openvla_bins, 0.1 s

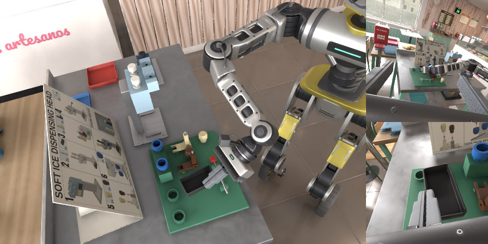R 72 171 803, -67 68 29, -43 -68 59, 2. L 561 23 468, -98 4 19, 7 -83 55, 110. Camera 833, -11 -62 -78

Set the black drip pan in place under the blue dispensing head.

123 111 125 127 120 119 0 128 128 128 128 128 128 255
